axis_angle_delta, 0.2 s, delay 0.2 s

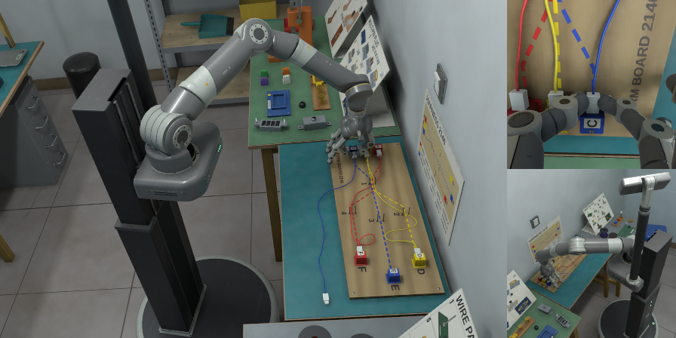R 569 384 844, -1 -2 -100, -98 -19 1, 8, tips 0 -15 174, 30 94 176, 0 17 177, -30 95 176. Base. Camera 622 -1048 2130, -22 70 -68, 97 20 -11

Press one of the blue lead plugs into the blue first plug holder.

position: 0.0 -0.2 0.0; rotation: 0.98 -0.03 0.21 0.8; gripper: 0.0; thumb: 0.0 2.1 -1.0; index: 0.0 0.0 0.0; middle: 0.0 -3.6 -1.9; ring: 0.0 0.0 0.0
base: 0.0 0.0 0.1
